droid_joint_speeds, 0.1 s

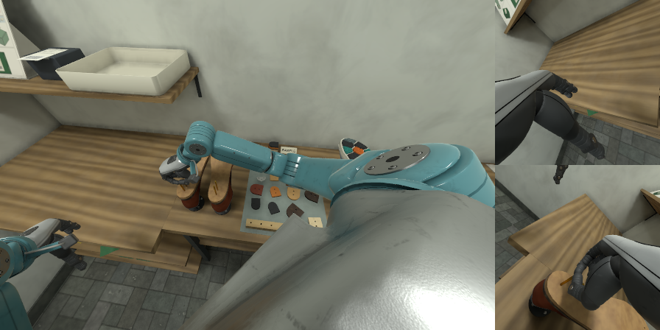R joints 40 26 -39 108 40 -78 8, 489 -96 170, 2 1 -100, 77 64 2, 0, tips 17 40 103, 20 51 105, 7 45 63. L joints 25 9 -15 120 4 -101 18, 481 184 187, 0 0 -100, -100 0 0, 96, tips 15 12 123, 21 -106 124, 4 -106 125. Torso joints 357. Base. Head -42 49. Camera 106 -52 628, 48 -44 -76, -67 -74 0

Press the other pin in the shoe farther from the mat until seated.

[0.08, 0.01, 0.03, 0.10, 0.05, -0.15, 0.06, 1.00, -0.015, -0.095, 0.067, -0.020, 0.089, 0.066, 0.000, -0.010, 0.060, -0.01, 0.00, 0.00, 0.03, 0.00, -0.01, 0.00, 0.00, 0.000, 0.000, 0.000, 0.000, 0.000, 0.000, 0.000, 0.000, 0.000, 0.000, 0.000, 0.000, 0.00, 0.00, 0.00]
